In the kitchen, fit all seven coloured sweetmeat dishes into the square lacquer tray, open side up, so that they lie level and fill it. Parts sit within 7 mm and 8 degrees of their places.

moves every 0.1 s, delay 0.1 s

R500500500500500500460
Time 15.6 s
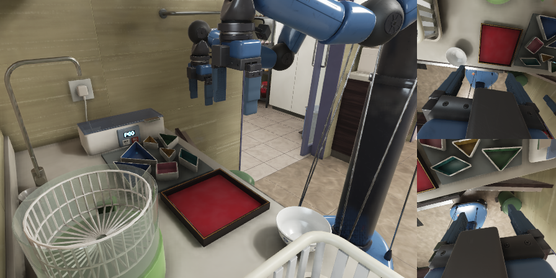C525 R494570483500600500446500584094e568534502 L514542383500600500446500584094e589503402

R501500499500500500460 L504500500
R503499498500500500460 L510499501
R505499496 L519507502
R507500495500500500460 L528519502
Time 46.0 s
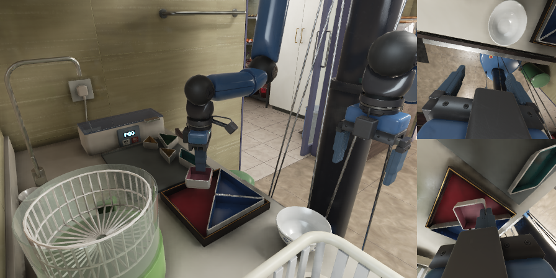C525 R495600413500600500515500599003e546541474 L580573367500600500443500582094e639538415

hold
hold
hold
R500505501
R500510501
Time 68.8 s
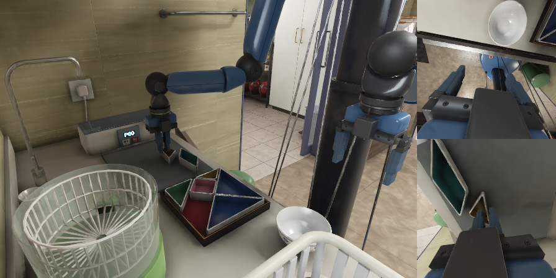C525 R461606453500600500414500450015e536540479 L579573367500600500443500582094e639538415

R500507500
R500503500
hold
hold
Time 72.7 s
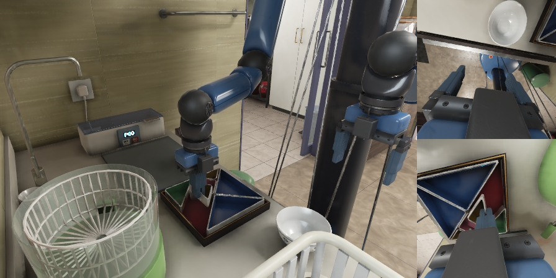C525 R493603387500600500419500442003e535534454 L579573367500600500443500582094e639538415

R501514501
R501513501
R502510502
R502507502
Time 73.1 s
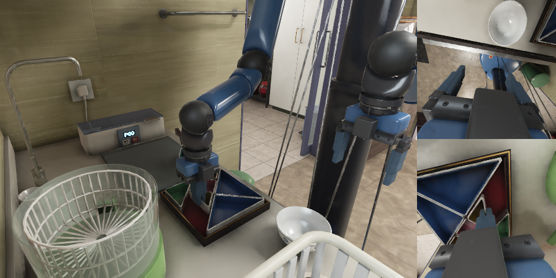C525 R493609388500600500419500442003e535534454 L579573367500600500443500582094e639538415

R501505501500500500512
R500503500
hold
hold
hold
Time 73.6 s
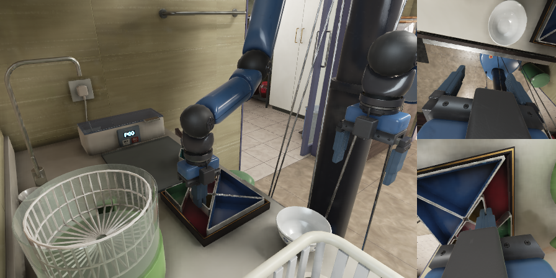C525 R494610388500600500419500442003e535534454 L580573367500600500443500582094e639538415

hold
hold
hold
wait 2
R501488500
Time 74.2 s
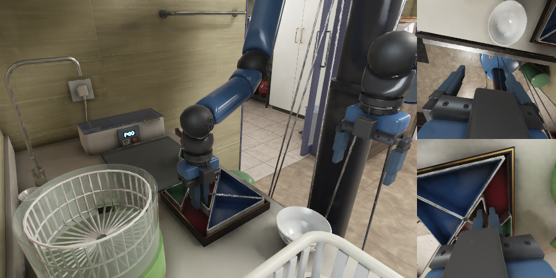C525 R494611388500600500419500442015e535534454 L579573367500600500443500582094e639538415

R500476501
R498474507500499500500
R496479515500498499500
R493485525500498499500
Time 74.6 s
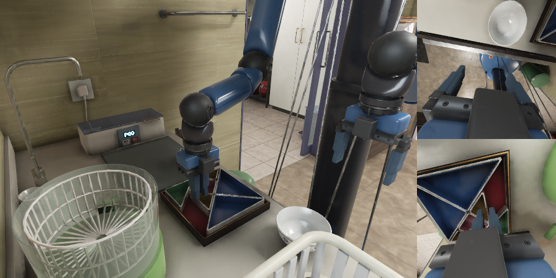C525 R493603389500600500419500441015e536535456 L579573367500600500443500582094e639538415

R490491534500497500500
R488496541500497500500
R487498545500497500500
R486500546500497500500
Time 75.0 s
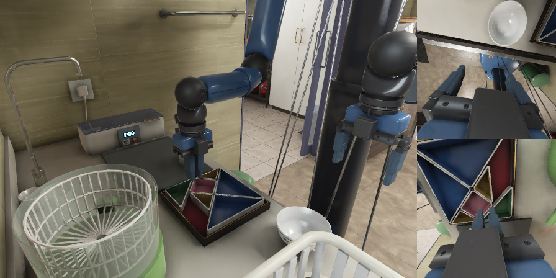C525 R489598403500600500422500438015e539538466 L579573367500600500443500582094e639538415

R486501546501497500500
R487503545501497500500
R487504544
R488506541500498501500
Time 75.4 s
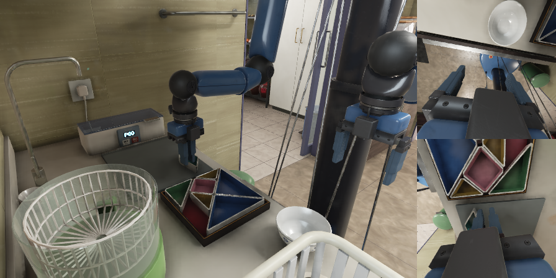C525 R484598424501600500425500434015e544541476 L579573367500600500443500582094e639538415

R489506535500497501500
R492505525501497500500
R495504516
R498502508
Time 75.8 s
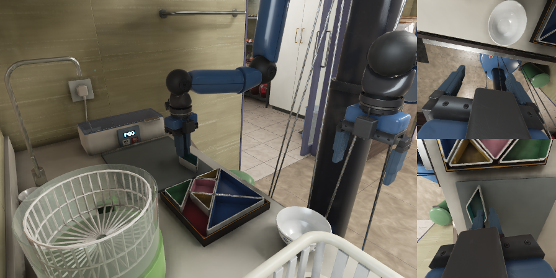C525 R479601439500600499427500432015e547542481 L579573367500600500443500582094e639538415

hold
hold
hold
R500506500
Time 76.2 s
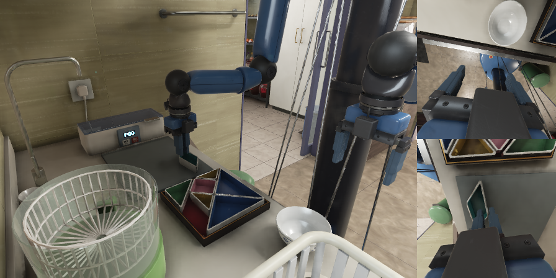C525 R478601441500600500427500431015e547542481 L579573367500600500443500582094e639538415

R500512500
R500513500
R500512500
R500510500
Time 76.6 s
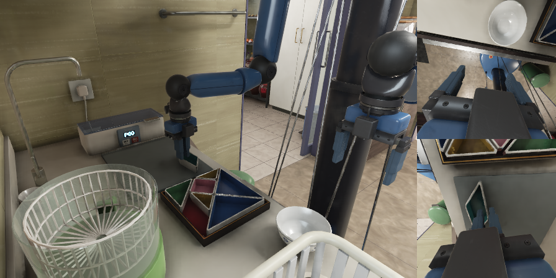C525 R478605441500600500427501431015e547542481 L579573367500600500443500582094e639538415

R500506500
R500503500
hold
hold
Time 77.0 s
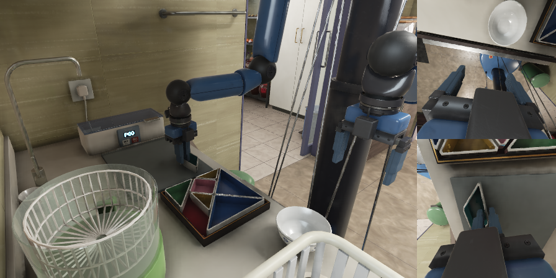C525 R478609441500600500427500431015e547542481 L579573367500600500443500582094e639538415

R500500500500500500486
hold
hold
hold
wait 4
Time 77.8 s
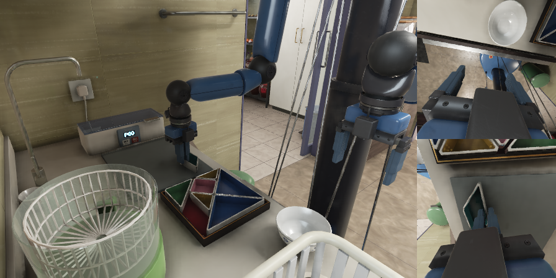C525 R478609441500600500427500431004e547542481 L579573367500600500443500582094e639538415

hold
hold
R500494500
R500487500
R501478501
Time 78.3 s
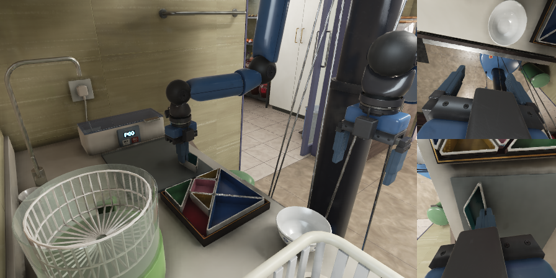C525 R478608441500600500427500431003e547542481 L579573367500600500443500582094e639538415

R501471499
R501477493
R502487485500501500500
R504494474500502500500
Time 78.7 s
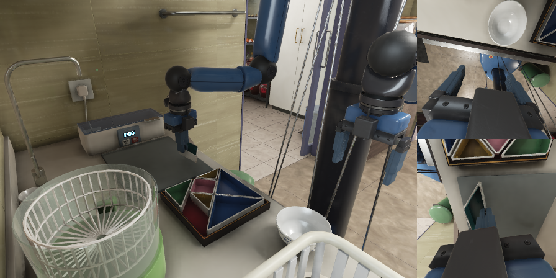C525 R479598440500600500427500431003e547542481 L579573367500600500443500582094e639538415

R504497464500503500500
R505498458
R506498454499502500500
R507499452499503500500
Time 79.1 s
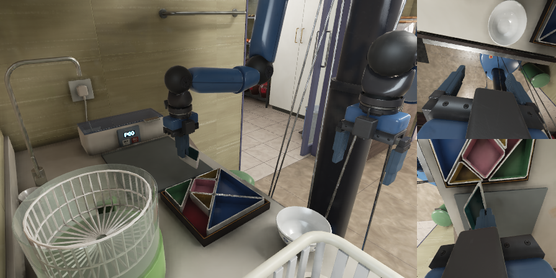C525 R480596426500600501425500434003e542541475 L579573367500600500443500582094e639538415

R507499453500503500500
R507500453500502500500
R507501453499502500500
R506502453499502500500
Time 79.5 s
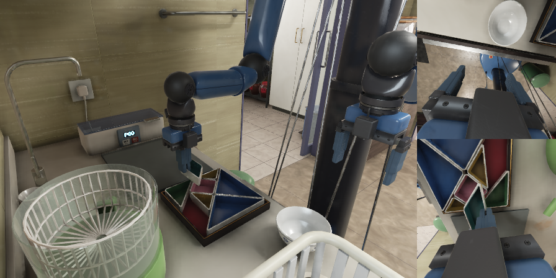C525 R483596404500600501422500437003e536537464 L579573367500600500443500582094e639538415

R506504453500502500500
R506506458500503500500
R505506465
R504504474499502500500
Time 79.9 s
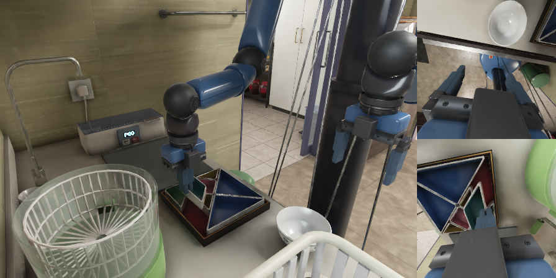C525 R486598384500600501420500440003e531531449 L579573367500600500443500582094e639538415

R503503483
R501501493
hold
hold
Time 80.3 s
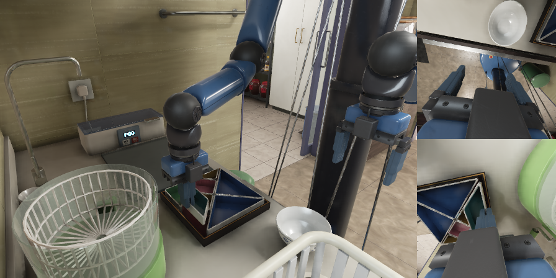C525 R487600376500600500419500441003e528526442 L579573367500600500443500582094e639538415

hold
R500505500
R500511500
R500514501
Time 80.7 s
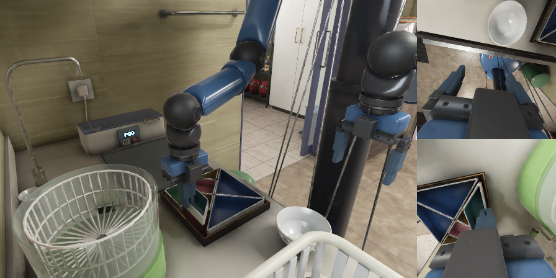C525 R487601376500600500419500441003e528526442 L579573367500600500443500582094e639538415

R500514501
R500512500
R500509500
R500507500
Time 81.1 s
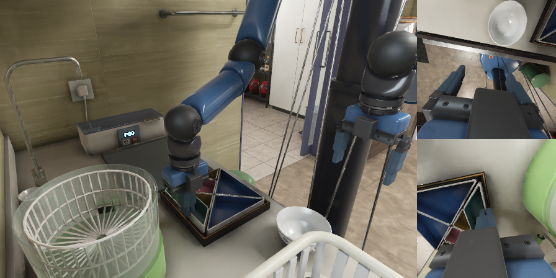C525 R487607376500600500419500441003e527525441 L579573367500600500443500582094e639538415

R500505500500500500512
R500503500
hold
hold
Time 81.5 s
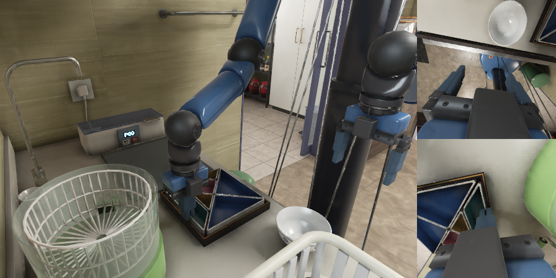C525 R487610376500600500419500441005e527524440 L579573367500600500443500582094e639538415

R500500501
hold
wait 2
R500489500
R500478501
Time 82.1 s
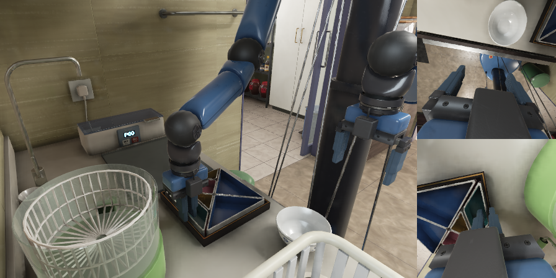C525 R487610376500600500419500441015e527524440 L579573367500600500443500582094e639538415

R502469504
R503463507500500500540
R505460512500500500540
R506459517500500499540
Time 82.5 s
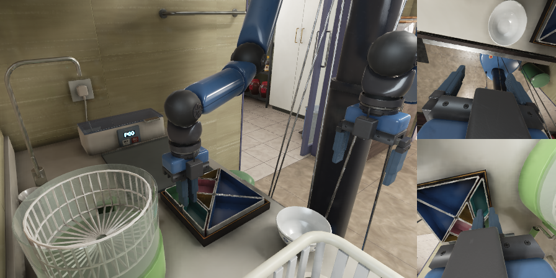C525 R487597378500600500419499441015e530528445 L579573367500600500443500582094e639538415

R507460521501500499540
R508462523501500500540
R508472521500500500530
R506484518
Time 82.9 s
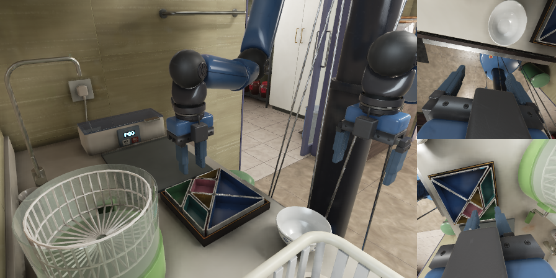C525 R491579386500600500419500441045e534533453 L579573367500600500443500582094e639538415

R504491513
R503494508
R502497504
hold
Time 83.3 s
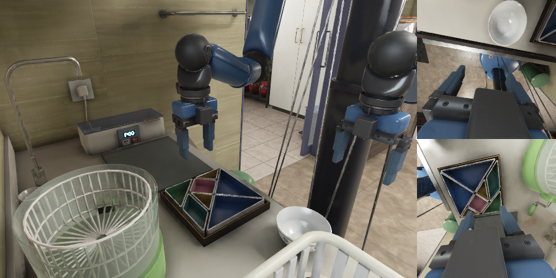C525 R493574392500600499419500441060e536535457 L579573367500600500443500582094e639538415

hold
hold
hold
hold
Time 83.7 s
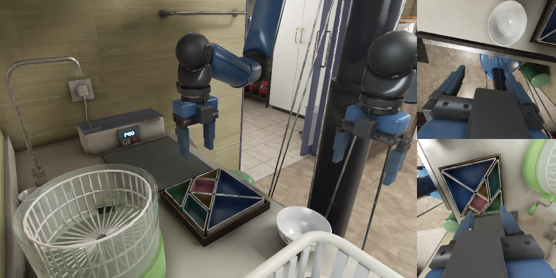C525 R493574392500600500419500441060e536535457 L579573367500600500443500582094e639538415

hold
hold
hold
hold
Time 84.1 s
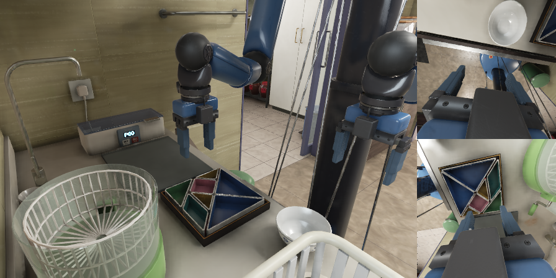C525 R493574392500600500419500441060e536535457 L579573367500600500443500582094e639538415

done
